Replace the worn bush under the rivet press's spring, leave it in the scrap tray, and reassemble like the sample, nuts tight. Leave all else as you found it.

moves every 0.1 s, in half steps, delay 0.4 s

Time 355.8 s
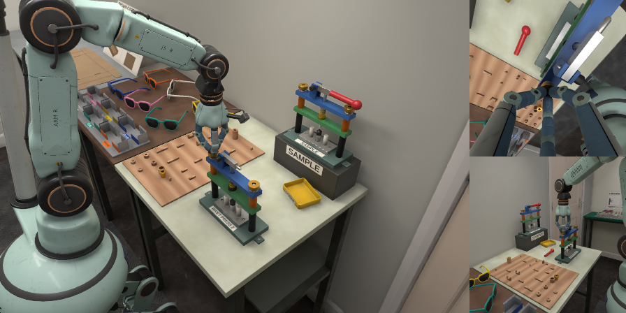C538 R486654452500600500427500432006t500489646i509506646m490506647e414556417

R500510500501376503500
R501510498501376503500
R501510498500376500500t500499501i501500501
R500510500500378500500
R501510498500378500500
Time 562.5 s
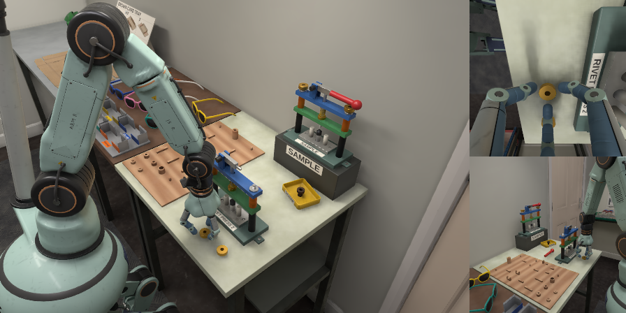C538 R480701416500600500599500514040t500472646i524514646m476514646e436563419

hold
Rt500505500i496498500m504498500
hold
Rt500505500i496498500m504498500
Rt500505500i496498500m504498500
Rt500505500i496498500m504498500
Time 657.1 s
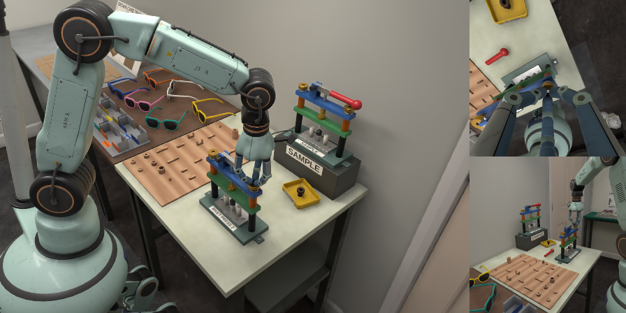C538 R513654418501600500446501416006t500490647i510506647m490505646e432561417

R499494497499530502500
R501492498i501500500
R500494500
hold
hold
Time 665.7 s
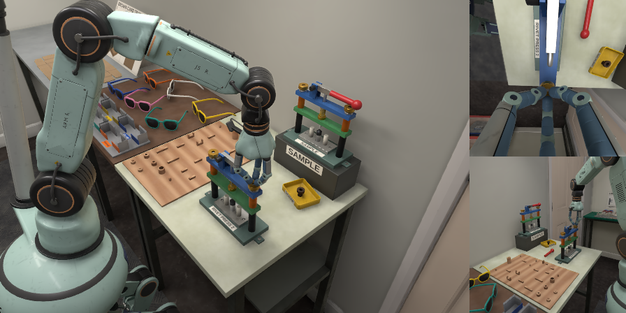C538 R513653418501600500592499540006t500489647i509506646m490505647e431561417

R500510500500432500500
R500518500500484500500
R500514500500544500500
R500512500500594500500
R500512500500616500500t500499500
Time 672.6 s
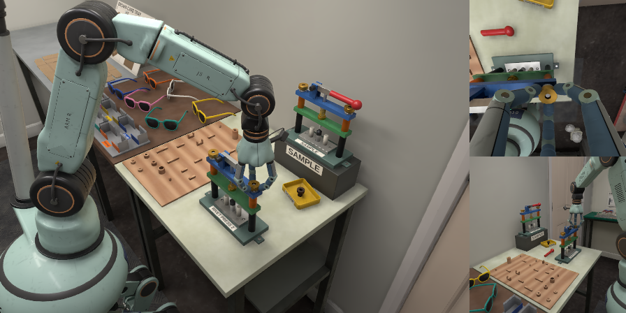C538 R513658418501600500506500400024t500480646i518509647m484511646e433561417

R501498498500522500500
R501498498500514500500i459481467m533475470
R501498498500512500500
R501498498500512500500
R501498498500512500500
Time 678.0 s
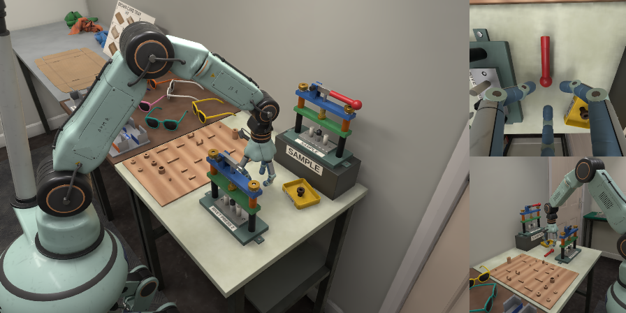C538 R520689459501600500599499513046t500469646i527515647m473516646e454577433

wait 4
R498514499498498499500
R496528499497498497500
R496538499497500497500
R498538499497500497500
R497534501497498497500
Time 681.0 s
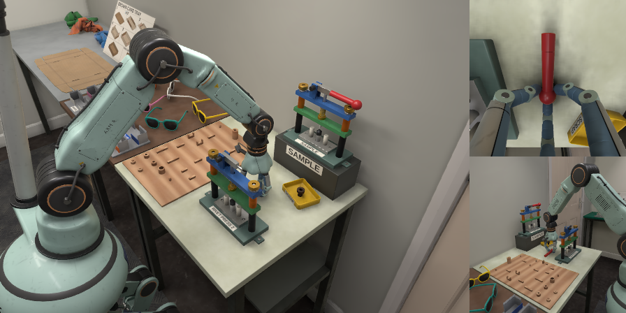C538 R519702459504600495599497515024t500480647i517510647m482510647e457581436

R501466498
R501448498
R501426496501502498500
R503412484t500524487i470482478m529483479
R505410470501500503500t500527484i467480474m532481475
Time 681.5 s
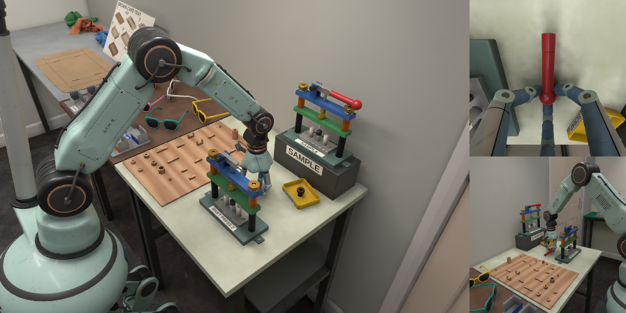C538 R519698459504600495599497515023t500481646i517510646m483510646e455579435

R507410458503500503500t500529482i464479470m535480471
R510410451503500503500
R508416448503500505500m534480472
R508418444504500506500
R503426438
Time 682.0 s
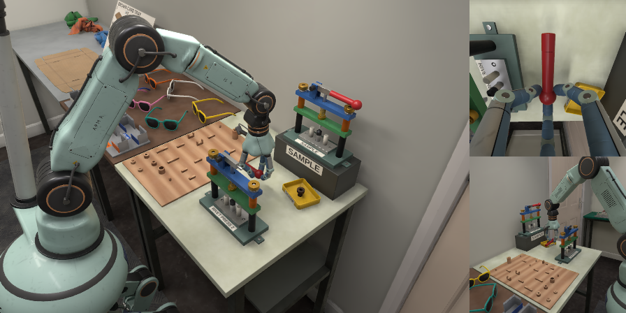C538 R520679456505600496599496514022t500481646i517509646m483510646e448572431

R497440436
R494458441
R493474456
R495484469
R497490478
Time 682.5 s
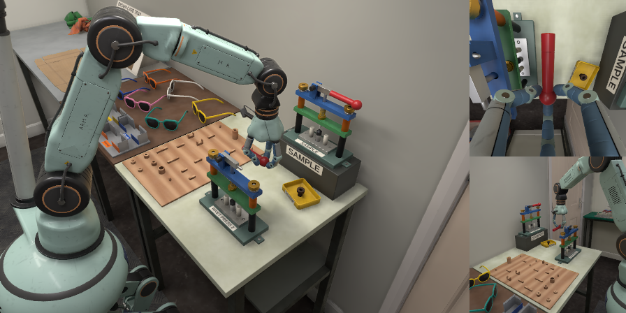C538 R521655439502600500599498514022t500481646i517509646m483510646e439565421

R499494485
R499496491
R499496496
hold
hold
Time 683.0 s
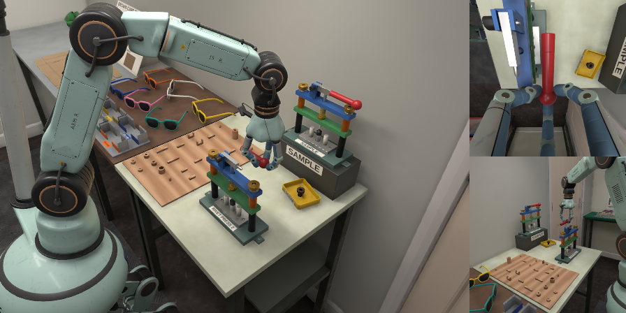C538 R520649429501600500599499514022t500481646i517509646m483510646e436563419

R500500500
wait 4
R504500489502500501500
R507502477
R514502463501498503500
R518504451501498503500
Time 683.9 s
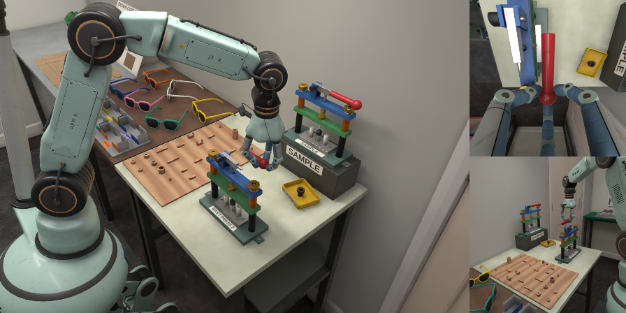C538 R520649428501600500599499514022t500481646i517509646m483510646e436563419

R520504443
R516506442502500501500
R501512450
R489518463502500501500
R481514479
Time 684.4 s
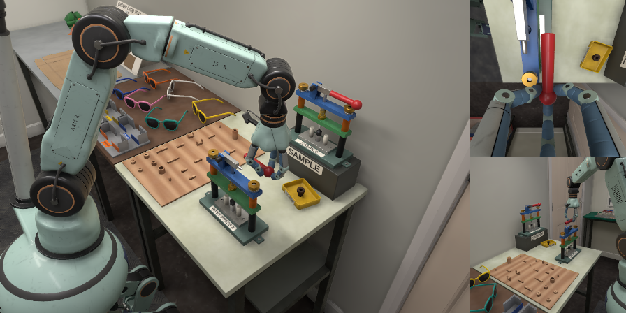C538 R523649419500600501599500515022t500481646i517509646m483510646e438564417

R484510491
R489506501t501524487i469481477m528482479
R492502504t501520489i473484481m525484483
hold
hold
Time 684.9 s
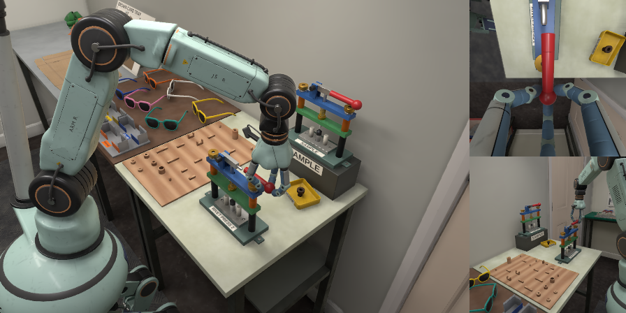C538 R522653409500600503599500515022t500481646i517509646m483510646e440564414

hold
R499500504
R496500507
R493500508
R493500508
R493500508
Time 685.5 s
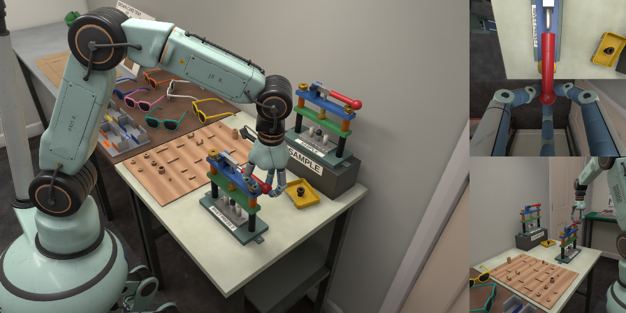C538 R520653409499600503599500515023t500480646i517509646m483510646e438563414

R493500508
R493500508
R493500508
R493498508
R493498508
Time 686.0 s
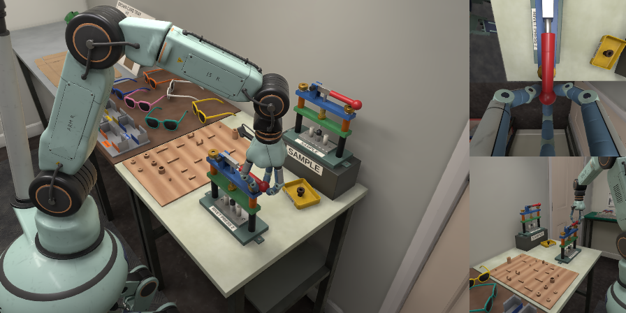C538 R519653411500600503599500515023t500480646i517509646m483510646e437563415

R493500508497500501500
R493500510
R493500508
R500500500t501525486i469481477m531481477
Rt501526485i468480475m533480475
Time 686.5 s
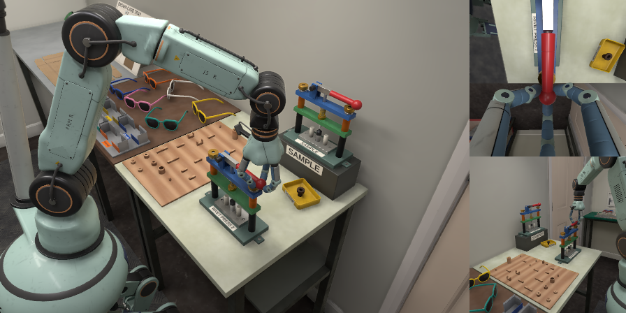C538 R517653414500600502599500515023t500480646i517509646m483510646e435562416

Rt501526485
Rt501526485m532480475
hold
hold
Rt501529483i465479471m535479472
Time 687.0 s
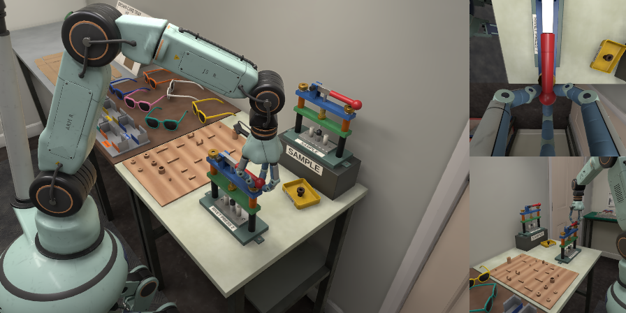C538 R517653414499600502599501515022t500481646i516509646m483510646e435562416

R501500498
R503500497502500501500
R504500495t501527484i467480473m533480474
R504500495501500498500t501522488i473483480m526483481
R500500500500500500500t501522488i472483480
R500500500500500500500t501524487i470482479m528483480
R500500500t501524487
Rt501524487
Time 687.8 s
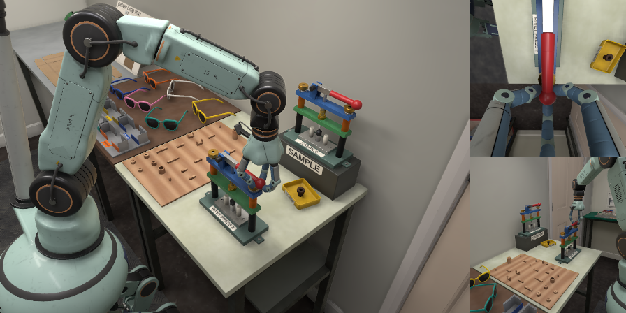C538 R517653414499600502599501515022t500481646i517509646m483509646e436562416

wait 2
Rt501520490i475485484m523486485
Rt500508497i490494495m510494495
Rt500499500i501500500m499500500
R500498500t500497500i502501500m498501500
Rt500496500i504502500m496502500
Rt500484500i514509500m487508500
Rt500483500i517510500m485509500
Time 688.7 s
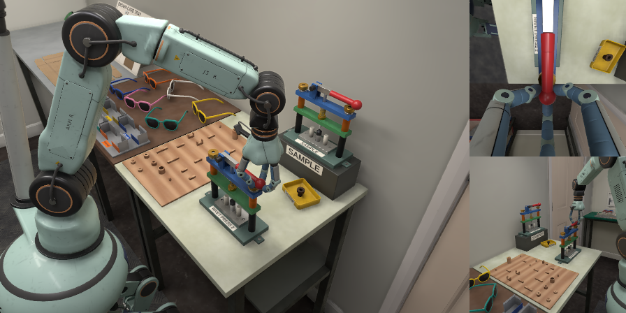C538 R517653414499600502599501515025t500479646i518510647m482510646e435562416

Rt500488500i512507500
Rm495503500
hold
hold
hold
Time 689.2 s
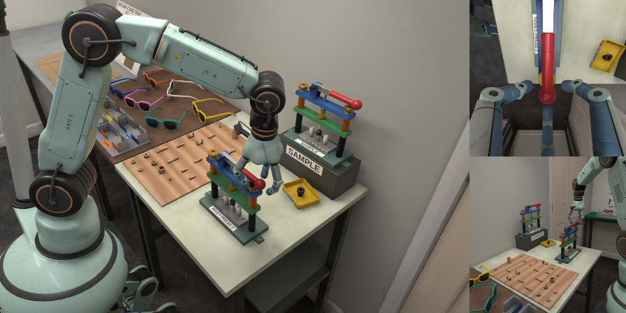C538 R517653414499600502599501515057t500463646i532518647m469518647e435562416

hold
R500494500
R500488500498500499500
R500478500
R499470502499500497500
R493458508499494497500
R485450520496486499500
R465456543496472499500
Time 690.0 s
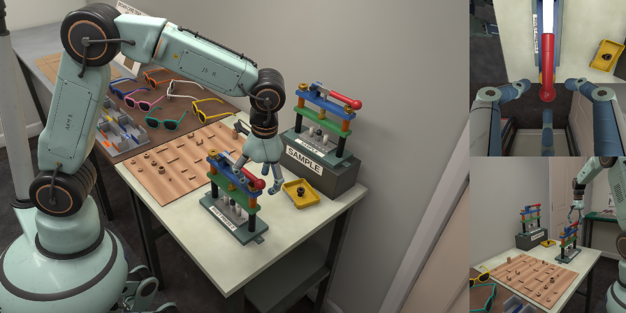C538 R517651414499600502599500515063t500461646i534519647m466519646e435562416

R449470566500460500500
R444480570500456500500
R448484563500458500500
R458488552502466501500
R471492537501476503500
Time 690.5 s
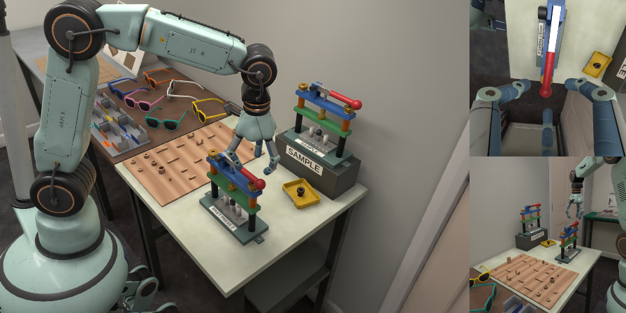C538 R512640421501600500595499530063t500461646i534519647m466519646e427559417

R484494524501484503500
R489496515500490500500
R491498510500494500500
R494498506500496500500
R499500504
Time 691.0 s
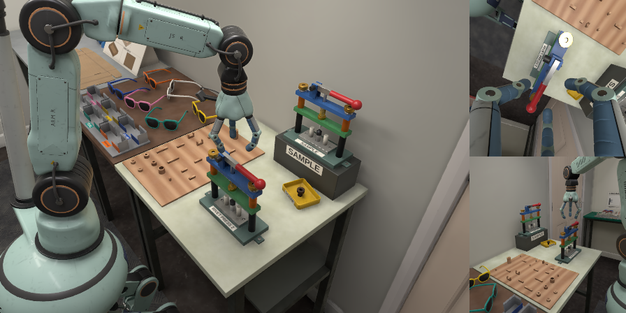C538 R500637435501600500581499558063t500461646i534519647m466519646e416557417

R499500502
hold
hold
hold
hold
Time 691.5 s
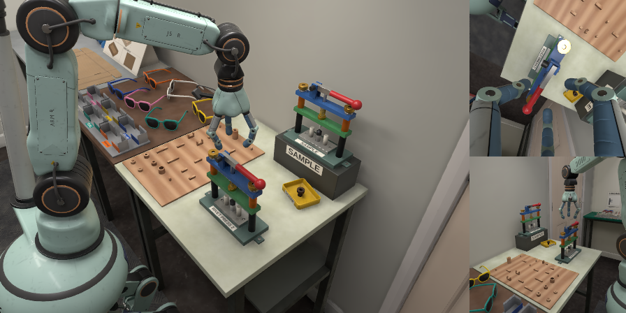C538 R499636437501600500579499562063t500461646i534519647m466519646e415556417

hold
hold
hold
hold
hold
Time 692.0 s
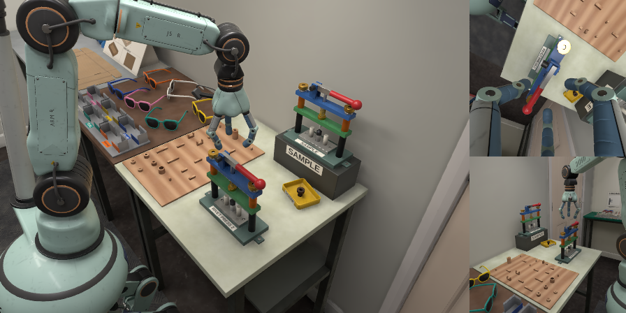C538 R499636437501600500579499562063t500461646i534519647m466519646e415556417

hold
hold
hold
hold
hold
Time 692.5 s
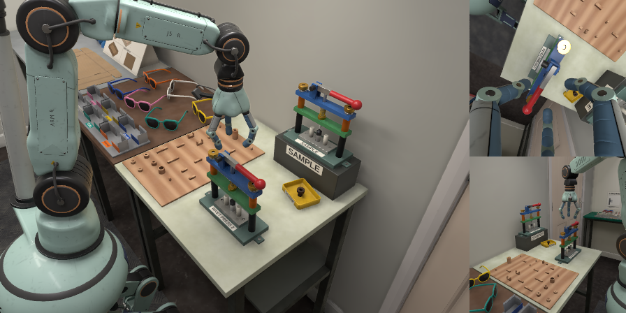C538 R499636437501600500579499562063t500461646i534519647m466519646e415556417

done
